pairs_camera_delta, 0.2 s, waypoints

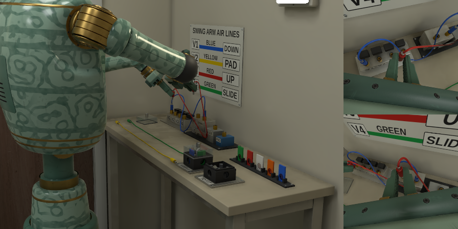R 81 -105 1920, 50 42 76, 81 7 -58, 11. L -4 -93 2091, 70 70 13, -9 26 -96, 11. Base. Camera 507, 1 -98 -21

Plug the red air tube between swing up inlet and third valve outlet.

R: position x=+18 y=+20 z=+34 rotation rx=+6.0 ry=+3.2 rz=-0.3 grip=-11 | L: position x=+24 y=+16 z=+22 rotation rx=-3.0 ry=-2.4 rz=-5.6 grip=-11 | base forward=+0 left=+0 turn_left=+0.0
